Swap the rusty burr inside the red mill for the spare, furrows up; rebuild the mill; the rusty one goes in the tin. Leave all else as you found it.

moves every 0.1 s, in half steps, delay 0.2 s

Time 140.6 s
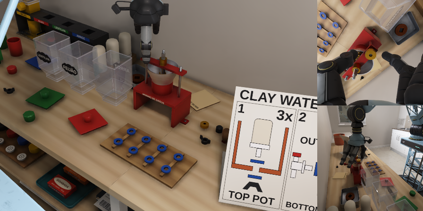C536 R494627501500600500499500600059t500457676i530624658m500540678r470624658e455497410

R487500525
R470500524
R462500535
R471500555t500504500
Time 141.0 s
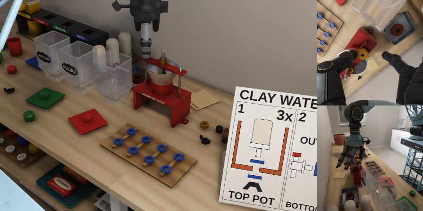C536 R492627507500600500499500600062t500455676i530624657m500540678r470624657e454500414

R502502558t500505500
R537502543t500505500
R557500515t500502500
R560500488
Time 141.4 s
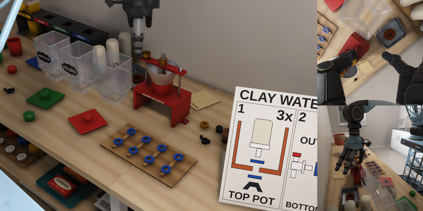C536 R489628516500600500499500600060t500457676i530624657m500540678r470624657e454506420

R543500463
R520500446t500496500
R490500445
R463502457t500492501
